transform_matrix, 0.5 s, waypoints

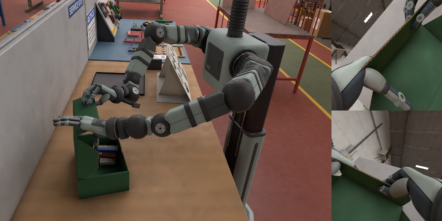R 658 151 262, 76 56 -33, 41 -2 91, 0, tips 15 32 104, 18 41 105, 3 42 105, -11 43 102. L 702 274 216, 60 -26 -76, -71 27 -65, 81, tips 20 28 95, 21 -114 89, 3 -120 94, -13 -114 89. Base. Camera 697 1050 747, -29 -82 -49, -95 30 7
right matrix: -0.503 0.410 0.761 0.658 0.830 -0.017 0.558 0.151 0.241 0.912 -0.332 0.262; gripper: 0.000; thumb: 0.015 0.032 0.104; index: 0.018 0.041 0.105; middle: 0.003 0.042 0.105; ring: -0.011 0.043 0.102
left matrix: -0.378 -0.708 0.597 0.702 -0.926 0.271 -0.264 0.274 0.025 -0.652 -0.758 0.216; gripper: 0.081; thumb: 0.020 0.028 0.095; index: 0.021 -0.114 0.089; middle: 0.003 -0.120 0.094; ring: -0.013 -0.114 0.089
base: 0.000 0.000 0.000

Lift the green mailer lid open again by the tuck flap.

right matrix: -0.487 0.408 0.772 0.662 0.841 -0.020 0.541 0.142 0.236 0.913 -0.334 0.261; thumb: 0.019 0.068 0.082; index: 0.015 0.019 0.092; middle: 0.004 0.031 0.099; ring: -0.010 0.038 0.099
left matrix: -0.385 -0.802 0.457 0.692 -0.914 0.261 -0.312 0.284 0.131 -0.538 -0.833 0.210; thumb: 0.023 0.029 0.093; index: 0.021 -0.113 0.089; ring: -0.013 -0.114 0.090
